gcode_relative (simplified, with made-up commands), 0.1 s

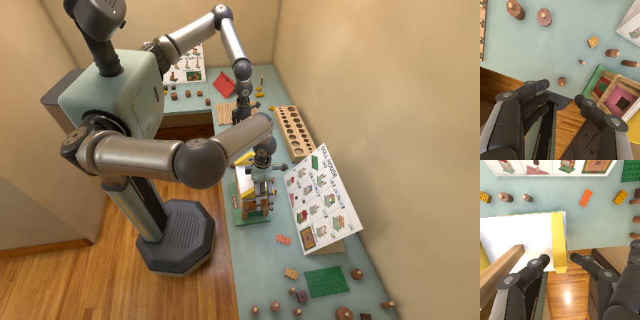R 533 -110 274, 1 -4 -100, 26 -97 4, 32, tips 0 -26 145, 23 103 129, 0 24 147, -23 102 129. L 439 234 253, 0 0 -100, 54 -84 1, 40, tips 0 33 145, 23 -25 147, 0 -25 147, -23 -25 147. Base. Camera 489 -596 1035, -4 63 -78, 100 9 2

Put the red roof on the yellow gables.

T2 G91 G1 X0.0 Y0.0 Z0.0 A0.0 B0.0 C0.0 S36.1
T2 M100 (index) 0.0 -1.5 0.8
T2 M100 (middle) 0.0 -2.4 0.1
T2 M100 (ring) 0.0 -2.5 -0.1
